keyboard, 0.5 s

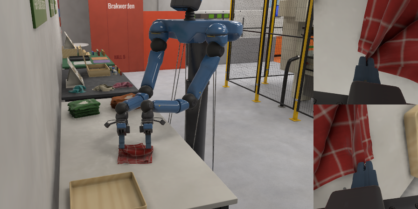R -197 732 1482, 4 79 -61, 5 -61 -79, 2. L -48 724 1468, 4 90 -43, -5 44 90, 2. Base. Camera 800, 0 31 95, 100 0 0

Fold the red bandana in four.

R> d1 f20 s12 k1 z2 L> d1 f23 s14 i2 x1
